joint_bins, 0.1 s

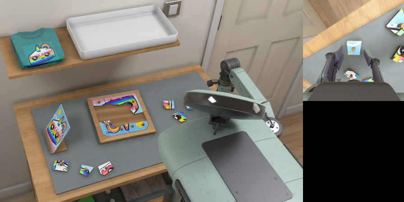R joints 94 97 -81 96 -82 98 -59, 592 -374 62, 0 0 -100, -88 47 0, 59. Torso joints 583. Base. Camera -505 615 1463, 62 -34 -71, -40 -91 9

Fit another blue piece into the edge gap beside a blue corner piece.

128 127 127 128 127 127 128 52 128 128 128 128
